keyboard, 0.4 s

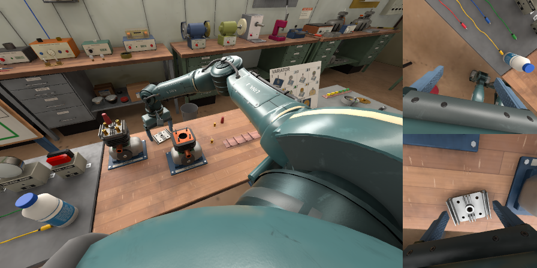R -195 468 472, -2 100 0, -77 -1 -64, 95. L -532 237 -57, 1 100 0, 61 0 79, 110. Base. Head -40 45. Camera 496, 0 71 71, 100 0 0

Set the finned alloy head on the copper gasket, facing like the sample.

R> f9
